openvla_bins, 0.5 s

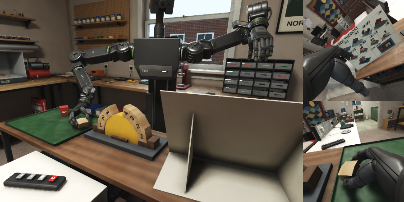R -332 103 812, 49 78 -39, -76 16 -63, 40, tips 13 12 104, 20 65 106, 5 64 106, -8 34 52, -18 33 46. L 376 -156 630, -2 96 27, 25 -25 94, 81, tips 13 10 103, 18 -89 104, 3 -90 105, -11 -90 102, -24 -88 86. Base. Camera 353, 2 -96 -27

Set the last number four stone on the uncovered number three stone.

165 88 96 167 102 159 81 128 128 128 128 128 128 128 128 128 128 128 127 128 129 126 128 128 128 128 128 128 255 128 128 128 128 128 128 128 128 128 128 128 128 128 128 128 128 128 128
